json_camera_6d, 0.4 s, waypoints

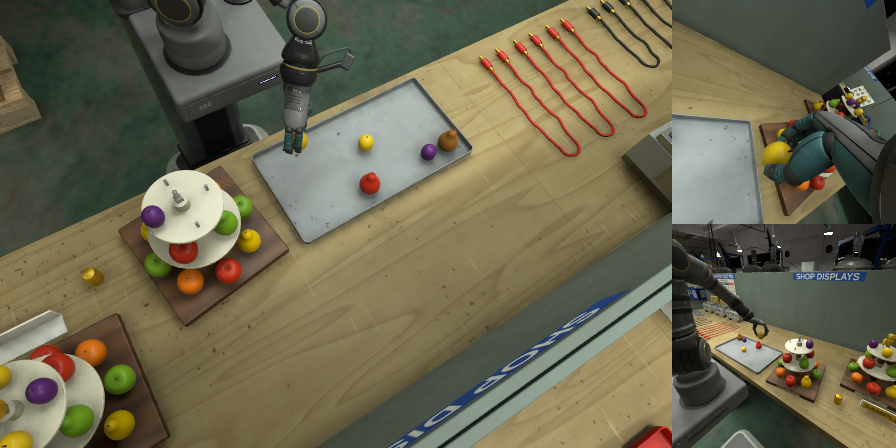R -70 -162 841, -6 38 92, -25 89 -38, 29, tips 13 18 104, 18 60 105, 4 60 105. Base. Camera 909, 6 -38 -92
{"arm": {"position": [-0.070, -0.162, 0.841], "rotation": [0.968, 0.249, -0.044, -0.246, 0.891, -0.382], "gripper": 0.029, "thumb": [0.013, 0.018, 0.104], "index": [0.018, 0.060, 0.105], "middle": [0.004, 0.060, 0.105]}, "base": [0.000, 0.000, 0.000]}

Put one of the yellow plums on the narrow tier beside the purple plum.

{"arm": {"position": [-0.218, -0.117, 0.739], "rotation": [0.841, 0.517, -0.156, -0.537, 0.766, -0.353], "gripper": 0.014, "thumb": [0.014, 0.031, 0.102], "index": [0.018, 0.051, 0.103], "middle": [0.003, 0.054, 0.103]}, "base": [0.000, 0.000, 0.000]}
